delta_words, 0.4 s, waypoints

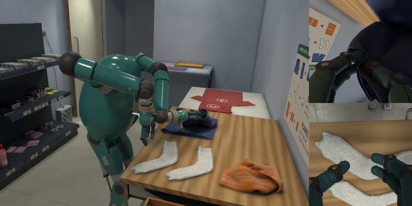R -16 499 963, 5 98 17, 28 -18 94, 34, tips 0 -26 145, 12 25 146, -12 25 146. L 251 504 1259, 89 13 44, -45 43 78, 0, tips 0 8 145, 12 -4 146, -12 -6 147. Base. Camera 1476, 1 33 94, 100 -3 0

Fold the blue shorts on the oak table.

R close 1t500500500i500500500m500500500 L left 2 down 14 near 3 tipnear 14 ccw 5 tipright 3 open 1t500474484i500519489m500522488 B500500500
